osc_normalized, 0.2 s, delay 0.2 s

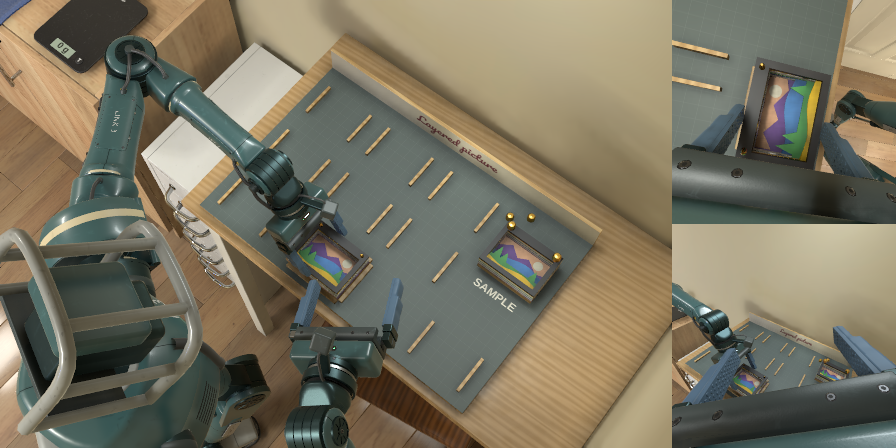R 376 -17 1288, 51 82 -26, 84 -42 34, 110. L 375 183 964, 23 -39 -89, -86 -51 0, 89. Base. Camera 286 -383 2379, 8 39 -92, 94 -32 -5

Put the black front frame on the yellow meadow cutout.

[0.000, 0.000, 0.000, 0.000, 0.000, 0.000, -1.00, 0.000, 0.000, 0.000, 0.000, 0.000, 0.000, -0.82, 0.000, 0.000, 0.000]
